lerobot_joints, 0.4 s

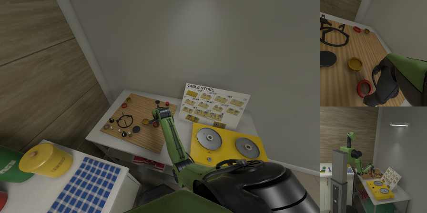R joints 15 -2 95 -73 -4, 564 -135 924, 0 0 -100, 100 6 0, 41, tips 15 8 124, 15 86 125, 6 43 75, -10 40 66. Torso joints 829. Base. Head -18 48. Camera 125 -25 1583, 64 -21 -74, -31 -95 0
{"j1.pos": 14.6, "j2.pos": -2.2, "j3.pos": 95.2, "j4.pos": -73.0, "j5.pos": -3.7, "grip.pos": 43, "thumb_x.pos": 14.9, "thumb_y.pos": 8.3, "thumb_z.pos": 124.4, "index_x.pos": 14.9, "index_y.pos": 85.7, "index_z.pos": 125.4, "middle_x.pos": 5.8, "middle_y.pos": 43.3, "middle_z.pos": 74.7, "ring_x.pos": -9.6, "ring_y.pos": 40.0, "ring_z.pos": 65.5, "t1.pos": 829.5, "forward.pos": 0.0, "left.pos": 0.0, "turn_left.pos": 0.0, "pan.pos": -18.1, "tilt.pos": 48.0}

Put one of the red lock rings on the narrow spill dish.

{"j1.pos": 13.7, "j2.pos": -2.1, "j3.pos": 89.2, "j4.pos": -66.1, "j5.pos": -3.2, "grip.pos": 43, "thumb_x.pos": 15.0, "thumb_y.pos": 7.7, "thumb_z.pos": 124.4, "index_x.pos": 14.9, "index_y.pos": 85.8, "index_z.pos": 125.4, "middle_x.pos": 5.8, "middle_y.pos": 43.3, "middle_z.pos": 74.8, "ring_x.pos": -9.6, "ring_y.pos": 40.0, "ring_z.pos": 65.6, "t1.pos": 829.5, "forward.pos": 0.0, "left.pos": 0.0, "turn_left.pos": 0.0, "pan.pos": -18.0, "tilt.pos": 48.0}
